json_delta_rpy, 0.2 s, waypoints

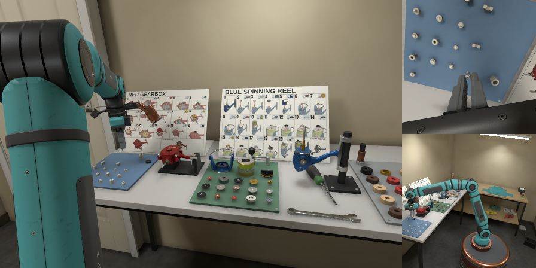R 727 374 95, 0 0 -100, 86 52 0, 8. Base. Camera -18 -216 430, 89 31 -33, 31 -95 -7

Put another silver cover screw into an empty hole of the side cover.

{"arm": {"position": {"x": 22.2, "y": -71.0, "z": 4.5}, "rotation": {"roll": -0.2, "pitch": -0.2, "yaw": -0.4}, "grip": 0.05}, "base": {"forward": 0.0, "left": -0.3, "turn_left": 0.0}}
